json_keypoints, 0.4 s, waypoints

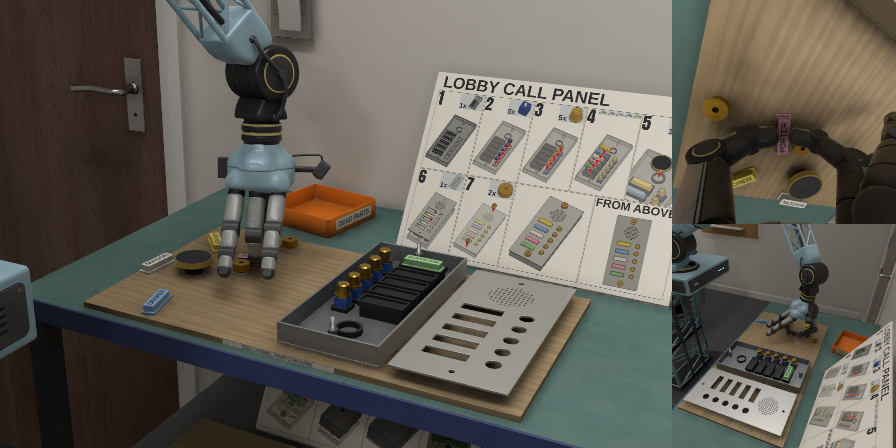R 672 -78 20, -15 -5 -99, -92 -36 15, 9, tips 0 -18 158, 30 125 157, 0 15 161, -30 125 157. Camera -432 -747 557, 84 41 -35, 44 -90 1
{"arm": {"points": [689.8, -71.5, 138.9, 685.8, -72.6, 18.1, 658.8, -83.2, 22.6], "thumb": [0.0, -17.8, 158.0], "index": [30.3, 124.8, 156.6], "middle": [0.0, 14.9, 160.5], "ring": [-30.3, 124.7, 157.0]}}

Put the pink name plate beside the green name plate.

{"arm": {"points": [690.1, -72.2, 145.7, 681.9, -75.1, 25.6, 663.5, -82.5, 28.7], "thumb": [0.0, -16.8, 157.0], "index": [30.3, 114.7, 164.8], "middle": [0.0, 10.9, 158.5], "ring": [-30.3, 114.2, 165.0]}}
